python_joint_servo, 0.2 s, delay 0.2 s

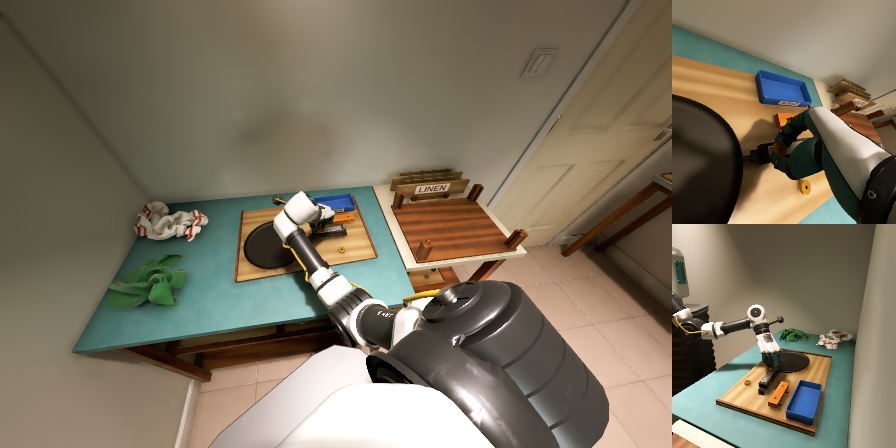R joints 25 3 80 -29 -86 60, 528 -345 874, 0 0 -100, 44 -90 0, 17, tips 16 30 124, 24 62 125, 7 62 124, -10 42 56, -22 42 51. Torso joints 391. Base. Head -38 47. Camera 61 -52 1493, 53 -42 -74, -62 -79 1
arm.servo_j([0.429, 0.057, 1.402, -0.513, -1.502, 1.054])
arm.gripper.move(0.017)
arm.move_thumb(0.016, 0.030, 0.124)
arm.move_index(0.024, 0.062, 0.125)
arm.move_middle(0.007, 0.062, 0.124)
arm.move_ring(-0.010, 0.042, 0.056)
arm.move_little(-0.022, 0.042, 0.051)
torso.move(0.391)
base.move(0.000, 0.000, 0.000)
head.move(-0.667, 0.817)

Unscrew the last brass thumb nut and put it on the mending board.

arm.servo_j([0.292, 0.293, 1.642, 0.179, -1.279, 0.188])
arm.gripper.move(0.002)
arm.move_thumb(0.017, 0.046, 0.120)
arm.move_index(0.023, 0.054, 0.123)
arm.move_middle(0.006, 0.057, 0.122)
arm.move_ring(-0.010, 0.043, 0.056)
arm.move_little(-0.022, 0.042, 0.050)
head.move(-0.665, 0.816)
